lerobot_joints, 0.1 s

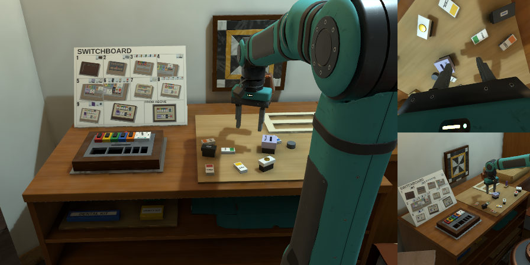R joints -12 -8 117 0 71 26, 544 103 876, 0 1 -100, 24 97 0, 57. Camera -379 145 1318, 88 11 -46, 12 -99 -1
{"j1.pos": -11.9, "j2.pos": -8.4, "j3.pos": 117.2, "j4.pos": 0.3, "j5.pos": 71.0, "j6.pos": 25.9, "grip.pos": 52}

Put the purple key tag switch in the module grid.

{"j1.pos": -5.5, "j2.pos": -8.9, "j3.pos": 118.4, "j4.pos": -0.1, "j5.pos": 70.1, "j6.pos": 13.1, "grip.pos": 52}
